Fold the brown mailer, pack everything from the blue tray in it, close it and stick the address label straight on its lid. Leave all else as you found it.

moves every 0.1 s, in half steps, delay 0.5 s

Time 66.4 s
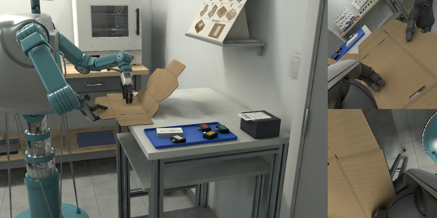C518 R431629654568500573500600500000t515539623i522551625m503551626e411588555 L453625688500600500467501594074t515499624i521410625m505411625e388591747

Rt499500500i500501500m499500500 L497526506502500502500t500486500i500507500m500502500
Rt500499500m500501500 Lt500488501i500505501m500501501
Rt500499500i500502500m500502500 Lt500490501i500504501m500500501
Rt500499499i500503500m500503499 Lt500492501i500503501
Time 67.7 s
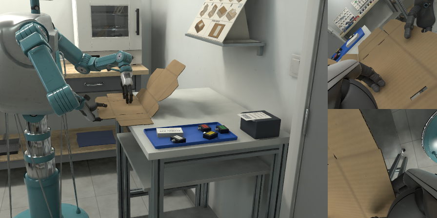C518 R430630654568500573500600500027t515524624i521567625m504565625e411588555 L453625688501600500467501594073t516499624i521411625m505412625e388591747

Rm500505500 Lt500495501
Lt500496501i500501501
hold
Li500501500
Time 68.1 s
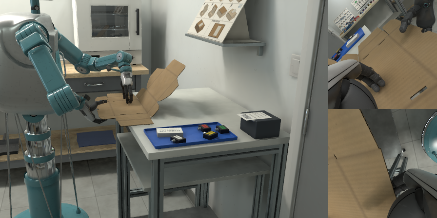C518 R430629654568500573500600500070t515502625i521590625m504586626e411588555 L453625688501600499467501594073t516499624i521411625m505412625e388591747

hold
Lt500492501i500504500m500501501
R495502497 Lt500493500i500503500
R486502490 Lt500494500
R475504481
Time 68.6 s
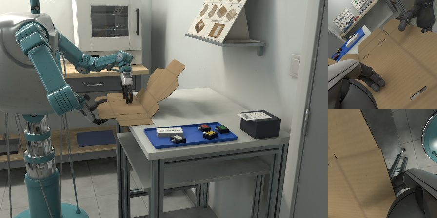C518 R430629654568500573500600500079t515500625i521593625m504593626e411588555 L453625688501600499467501594073t516499624i521410626m505411625e388591747

R468506476 Lt499495501i500502501m499500501
R464506475
R462506475 Lt499496500i500501500
R462506473 Lt500495500
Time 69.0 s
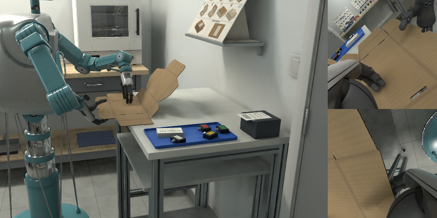C518 R429630653568500573500600500078t515500625i521593625m504593626e411588554 L453625688501600500467501594073t516499624i521411625m505411625e388591747

R464508475500502502500 Lt500492500i500503500m500501500
R477510477508514515500 Lt500492501
R489512479519526532500 Lt500494501i500502501m500500501
R495514480522534539500 Lt500495501
